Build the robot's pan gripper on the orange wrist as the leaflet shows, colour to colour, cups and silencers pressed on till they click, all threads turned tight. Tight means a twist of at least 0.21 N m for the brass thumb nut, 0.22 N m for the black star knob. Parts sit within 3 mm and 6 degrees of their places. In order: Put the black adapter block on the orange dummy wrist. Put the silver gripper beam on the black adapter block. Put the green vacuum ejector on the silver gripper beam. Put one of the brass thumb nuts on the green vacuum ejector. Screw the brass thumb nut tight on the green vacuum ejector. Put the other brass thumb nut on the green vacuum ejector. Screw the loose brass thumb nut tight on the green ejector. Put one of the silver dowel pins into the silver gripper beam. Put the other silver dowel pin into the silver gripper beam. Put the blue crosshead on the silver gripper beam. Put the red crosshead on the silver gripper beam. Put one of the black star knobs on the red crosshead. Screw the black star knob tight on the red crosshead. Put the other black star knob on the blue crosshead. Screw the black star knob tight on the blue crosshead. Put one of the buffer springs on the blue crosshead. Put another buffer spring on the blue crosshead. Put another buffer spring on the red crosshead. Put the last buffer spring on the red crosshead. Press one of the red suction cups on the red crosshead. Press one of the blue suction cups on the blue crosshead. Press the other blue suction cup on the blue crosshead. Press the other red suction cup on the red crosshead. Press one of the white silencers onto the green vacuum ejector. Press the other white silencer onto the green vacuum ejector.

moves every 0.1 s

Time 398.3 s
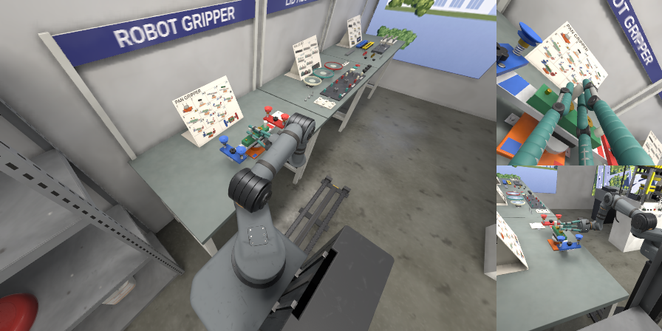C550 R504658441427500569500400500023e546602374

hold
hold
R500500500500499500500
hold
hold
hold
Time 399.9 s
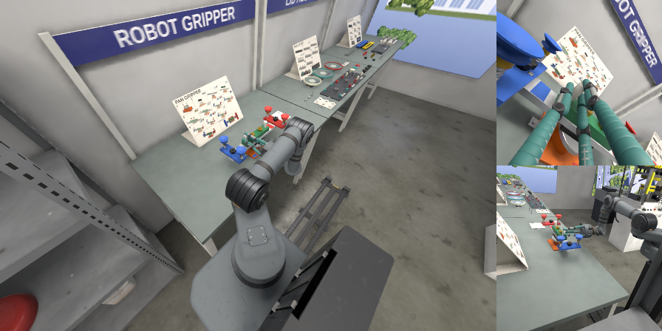C550 R498663432427500568501400500023e546606373

hold
R500503500
R500505500
R500506500
R500506500
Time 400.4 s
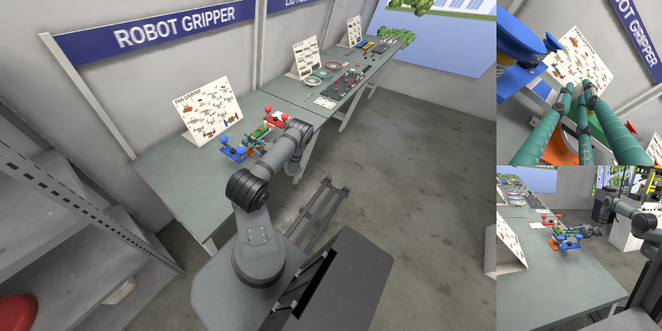C550 R498664433427499568501400499023e546607374

R500508500
R500510500
hold
hold
R500506500
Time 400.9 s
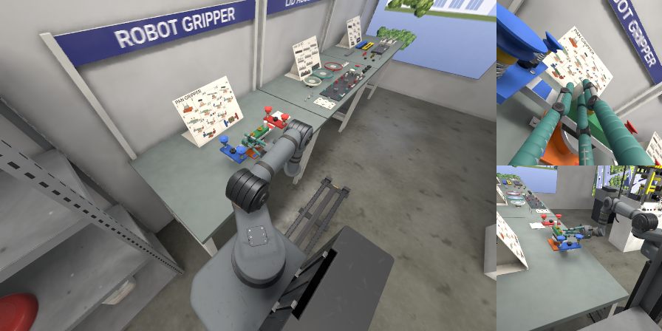C550 R498664433427498568502400499023e546609375

R500503500
R500500500
R500497499
hold
hold
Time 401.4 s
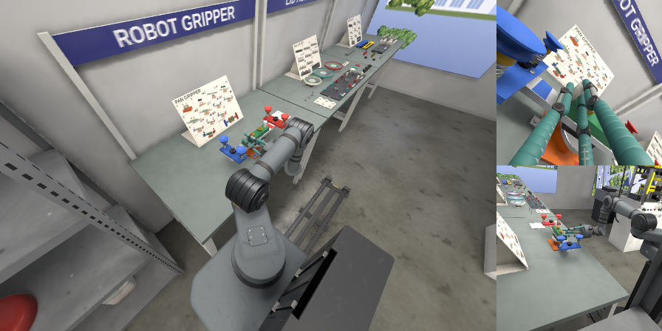C550 R498664432427500568500400501023e546606373

R500497499500500500510
hold
hold
hold
R500501501
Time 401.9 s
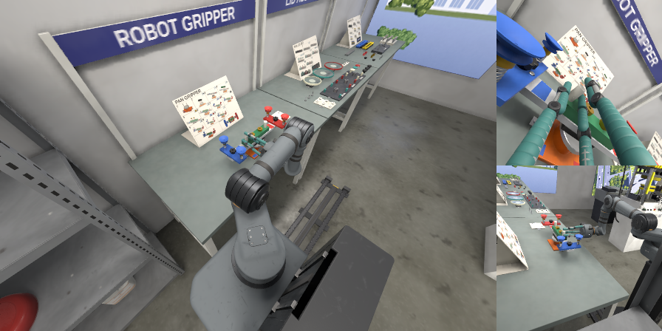C550 R498663432427500568500400501033e546606373

hold
hold
R510500490
R520497481500500500531
R527483477
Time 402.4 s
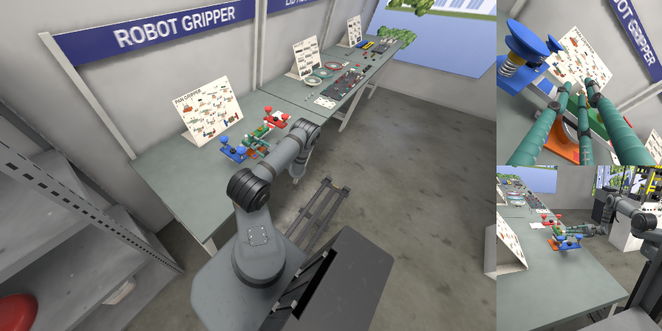C550 R503662427427500569501400501035e550605370

R525469477
R522460479
R518459482
R514467487
R510477491
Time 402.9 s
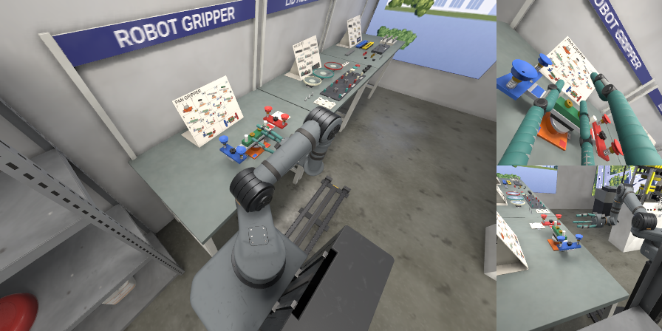C550 R514643418427501569500400501064e557586359

R504488496
R501496499
hold
hold
hold
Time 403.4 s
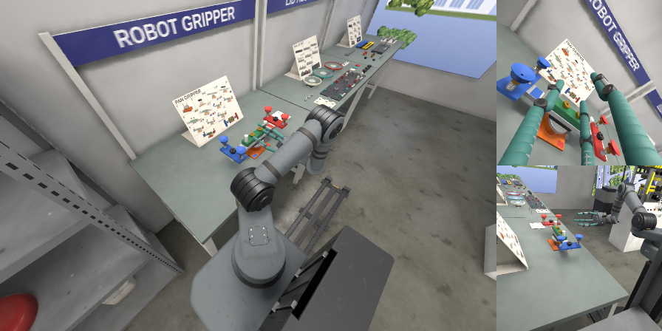C550 R514641417427500568501400500065e557584357

hold
hold
hold
hold
hold
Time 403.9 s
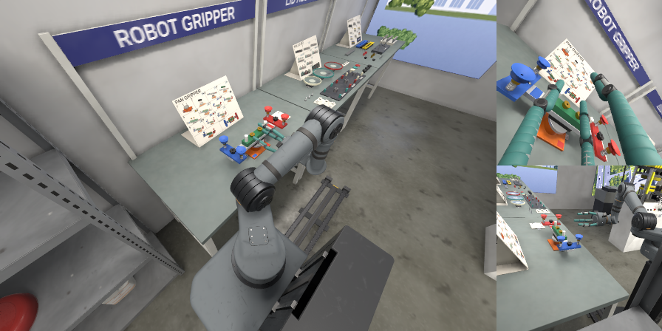C550 R514641417427500568501400500065e557584357

hold
hold
hold
hold
hold
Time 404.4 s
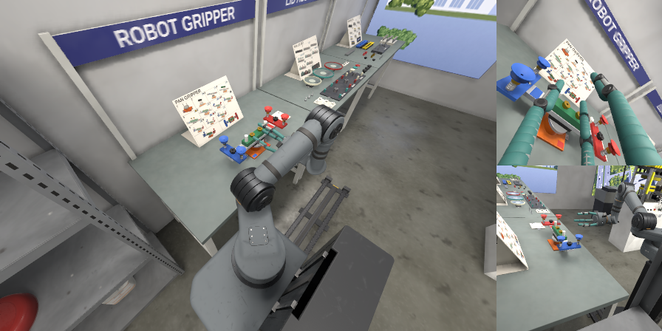C550 R514641417427500568501400500065e557584357

done
